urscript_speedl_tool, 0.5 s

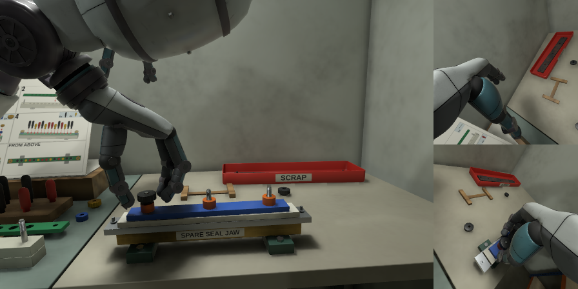R -118 142 392, 1 100 0, 87 -1 50, 39, tips 21 28 153, 34 88 155, 9 87 154. L -216 -70 660, 0 100 0, -53 0 -85, 119, tips 21 14 152, 30 -130 154, 6 -130 154. Base. Camera 242, -1 17 98, 100 3 0

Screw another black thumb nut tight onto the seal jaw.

speedl(in_tool([0.036, 0.019, -0.061, -0.01, 0.00, -0.21]), a=5) # right
rq_move(172) # right
set_thumb([0.000, 0.000, 0.000]) # right
set_index([0.000, 0.000, 0.000]) # right
set_middle([0.000, 0.000, 0.000]) # right
speedl(in_tool([0.000, 0.000, 0.000, 0.00, 0.00, 0.00]), a=5) # left
rq_move(0) # left
set_thumb([0.000, 0.000, 0.000]) # left
set_index([0.000, 0.000, 0.000]) # left
set_middle([0.000, 0.000, 0.000]) # left
set_base([0.000, 0.000, 0.000])
